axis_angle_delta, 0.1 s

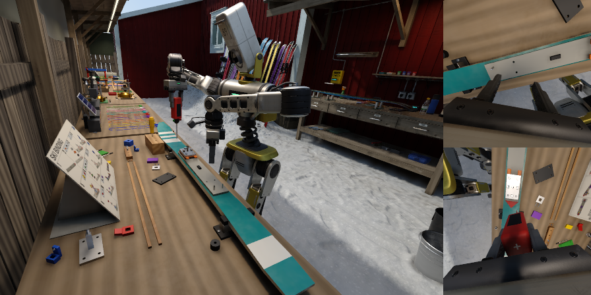R 291 -251 317, 0 2 -100, 99 10 0, 42. L 351 113 176, 0 0 -100, -68 -74 0, 65. Base. Camera 862 703 515, -64 -68 -36, -74 67 6

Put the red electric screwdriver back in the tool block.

right position: 0.9 -6.7 -0.4; rotation: -0.12 0.01 -0.99 6.0; gripper: 3.2
left position: 0.0 0.0 0.0
base: 0.0 0.0 0.0
